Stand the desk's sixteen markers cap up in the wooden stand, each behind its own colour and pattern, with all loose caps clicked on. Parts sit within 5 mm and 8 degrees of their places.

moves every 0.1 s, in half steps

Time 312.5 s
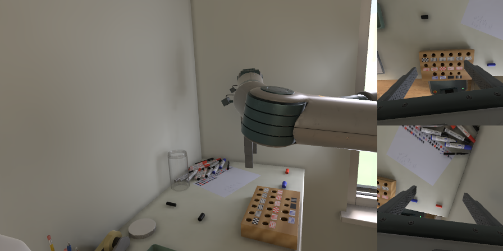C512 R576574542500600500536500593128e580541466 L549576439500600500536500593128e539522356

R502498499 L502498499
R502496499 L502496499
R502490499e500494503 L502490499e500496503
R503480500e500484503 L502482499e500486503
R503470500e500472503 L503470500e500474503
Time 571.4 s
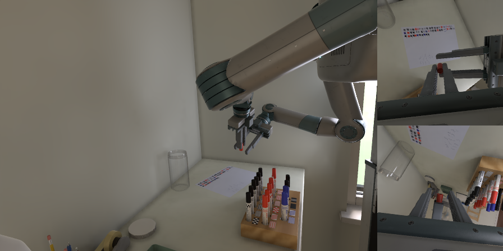C512 R552587497432552447571526435046e661565477 L553582496506590542570466563015e520508388

hold
R507496501 L499496492
R515488509 L491494478498498501500e491488484
R521482519 L491492454494494501500e486484471
R518480532 L504496418484484498500e485486465
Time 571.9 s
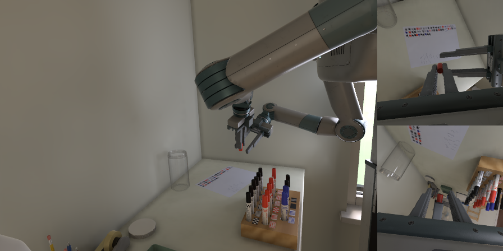C512 R553586498432552447571526435046e662564478 L552581493505591542570467564015e519507387

R496488543 L531502385471472497500e491496469
R456508549 L569514356456458495500e502510490
R415528551 L594524343446450495500e514524512
R387546552 L607534344443446494500e524538527
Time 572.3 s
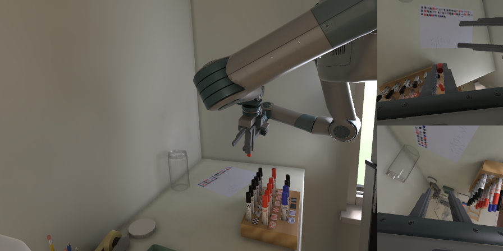C512 R549586505432551447571526435046e658566485 L559583474501597525556479580015e518508383

R381550548 L598538363448452496500
R399542539 L574542397462464497500
R426530525 L548538434475478498500
R458516514
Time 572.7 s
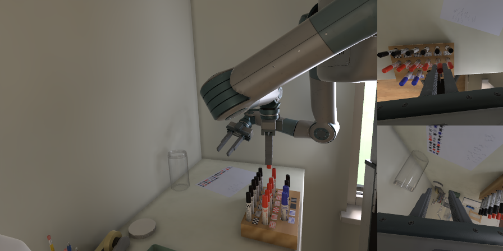C512 R533593512433551447571526435046e643569493 L571589457500600503536498593015e522515386

L513512484
hold
hold
hold
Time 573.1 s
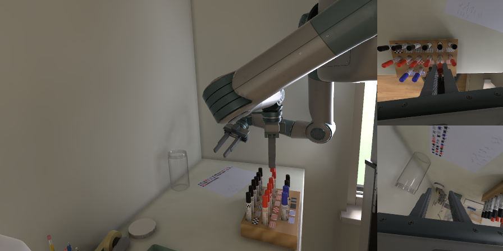C512 R530595513432552447571526435046e641569494 L573591455501600500534500594015e523516386

L502504499
L501510497
L501520497
L501530497
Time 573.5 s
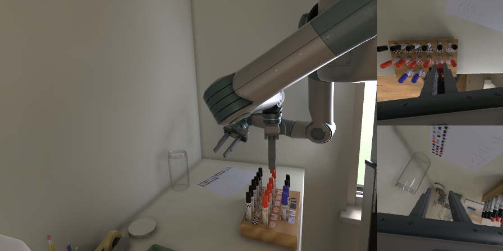C512 R530595513432552447571526435046e641569494 L573593455501600500534500594015e524517386

L502534495
L501532493
L501528493
L499524494
